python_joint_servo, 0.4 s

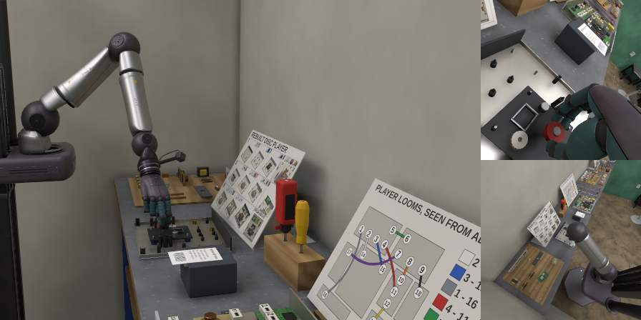R joints 5 50 -40 112 -36 1 91, 396 -350 876, 0 -1 -100, 14 -99 1, 22, tips 16 27 125, 24 65 126, 6 63 125, -10 43 55, -22 42 51. Torso joints 719. Base. Camera 225 -1802 1368, 26 94 -21, 96 -26 1
arm.servo_j([0.095, 0.877, -0.696, 1.963, -0.627, 0.016, 1.580])
arm.gripper.move(0.022)
arm.move_thumb(0.016, 0.027, 0.125)
arm.move_index(0.024, 0.065, 0.126)
arm.move_middle(0.006, 0.063, 0.125)
arm.move_ring(-0.010, 0.043, 0.055)
arm.move_little(-0.022, 0.042, 0.051)
torso.move(0.719)
base.move(0.000, 0.000, 0.000)

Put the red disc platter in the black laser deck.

arm.servo_j([0.081, 0.887, -0.711, 1.973, -0.613, -0.019, 1.592])
arm.gripper.move(0.007)
arm.move_thumb(0.017, 0.043, 0.121)
arm.move_index(0.022, 0.055, 0.124)
arm.move_middle(0.006, 0.058, 0.124)
arm.move_little(-0.021, 0.042, 0.051)
